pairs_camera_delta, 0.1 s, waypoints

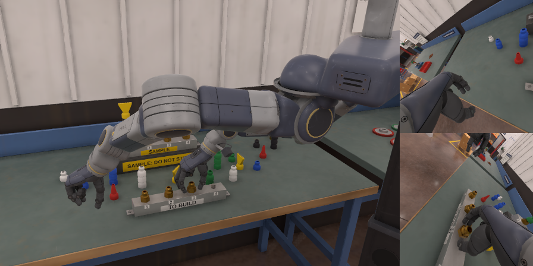R -27 183 1201, -3 91 41, -97 7 -24, 40, tips 15 19 124, 24 74 125, 6 75 125, -10 40 66, -21 39 59. L -301 187 965, -3 92 40, 93 17 -34, 38, tips 15 -20 124, 23 -74 125, 6 -73 125, -10 -40 66, -21 -39 60. Base. Camera 1555, 2 -92 -40

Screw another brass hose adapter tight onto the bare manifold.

R: position x=-2 y=-1 z=+0 rotation rx=-0.4 ry=-11.2 rz=-5.1 grip=+1 thumb thumb_x=+0 thumb_y=-1 thumb_z=+0 middle middle_x=+0 middle_y=+0 middle_z=+0 ring ring_x=+0 ring_y=+0 ring_z=+0 little little_x=+1 little_y=+0 little_z=+0 | L: position x=+0 y=+0 z=+0 rotation rx=+0.0 ry=-0.5 rz=+0.0 grip=+1 thumb thumb_x=+1 thumb_y=+0 thumb_z=+0 index index_x=+1 index_y=-1 index_z=+0 ring ring_x=+0 ring_y=-1 ring_z=+0 little little_x=+0 little_y=+0 little_z=+0 | base forward=+0 left=-1 turn_left=+0.0
